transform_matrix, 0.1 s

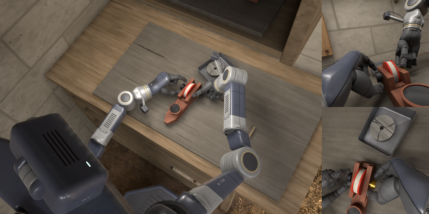R 574 28 59, -57 61 -55, 68 -4 -73, 21, tips 15 21 125, 15 72 125, 7 43 70, -10 40 62, -22 39 56. L 572 105 61, 53 -61 -59, -73 4 -69, 23, tips 15 -20 124, 15 -74 125, 6 -43 70, -10 -40 61, -22 -40 55. Base. Camera 96 -312 1165, 28 35 -89, 56 -82 -14
right matrix: 0.468 0.677 -0.568 0.574 0.793 -0.037 0.609 0.028 0.391 -0.735 -0.554 0.059; gripper: 0.021; thumb: 0.015 0.021 0.125; index: 0.015 0.072 0.125; middle: 0.007 0.043 0.070; ring: -0.010 0.040 0.062; little: -0.022 0.039 0.056
left matrix: -0.438 -0.726 0.530 0.572 -0.795 0.038 -0.605 0.105 0.420 -0.686 -0.594 0.061; gripper: 0.023; thumb: 0.015 -0.020 0.124; index: 0.015 -0.074 0.125; middle: 0.006 -0.043 0.070; ring: -0.010 -0.040 0.061; little: -0.022 -0.040 0.055
base: 0.000 0.000 0.000

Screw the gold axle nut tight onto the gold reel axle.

right matrix: 0.454 0.702 -0.548 0.574 0.795 -0.041 0.606 0.027 0.403 -0.711 -0.577 0.059; gripper: 0.022; thumb: 0.015 0.022 0.125; middle: 0.006 0.043 0.074; ring: -0.010 0.040 0.064; little: -0.021 0.039 0.060
left matrix: -0.429 -0.751 0.502 0.572 -0.793 0.047 -0.607 0.105 0.432 -0.659 -0.616 0.060; gripper: 0.024; middle: 0.006 -0.043 0.074; ring: -0.010 -0.041 0.064; little: -0.021 -0.039 0.058
